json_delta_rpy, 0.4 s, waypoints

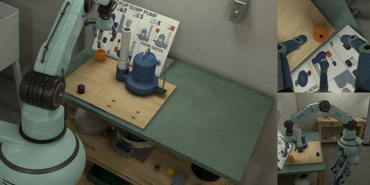R 650 4 138, 12 9 -99, 99 3 13, 82, tips 0 -49 147, 42 25 147, -43 25 146. Base. Camera -870 -449 1157, 75 11 -65, 24 -96 11

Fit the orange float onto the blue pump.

{"arm": {"position": {"x": 3.2, "y": 1.3, "z": -29.9}, "rotation": {"roll": -4.9, "pitch": 7.6, "yaw": 13.0}, "grip": 0.57, "thumb": {"thumb_x": 0.0, "thumb_y": 0.0, "thumb_z": -0.3}, "index": {"index_x": 0.3, "index_y": -0.1, "index_z": -0.1}, "middle": {"middle_x": 0.3, "middle_y": -0.2, "middle_z": 0.0}}, "base": {"forward": -0.1, "left": 0.0, "turn_left": 0.0}}
